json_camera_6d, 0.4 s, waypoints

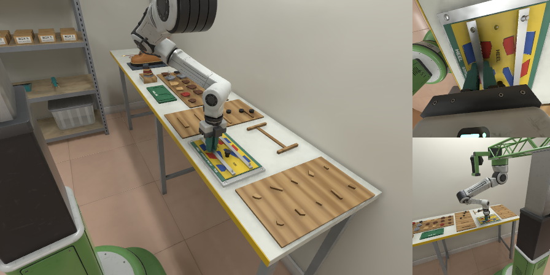R 20 39 940, -5 82 57, 87 -24 42, 14. Base. Camera 1450, 5 -82 -57
{"arm": {"position": [0.020, 0.039, 0.940], "rotation": [-0.486, -0.520, 0.703, 0.873, -0.243, 0.424], "gripper": 0.014}, "base": [0.000, 0.000, 0.000]}

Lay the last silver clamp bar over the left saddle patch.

{"arm": {"position": [0.020, 0.041, 0.942], "rotation": [-0.487, -0.516, 0.705, 0.872, -0.244, 0.424], "gripper": 0.024}, "base": [0.000, 0.000, 0.000]}
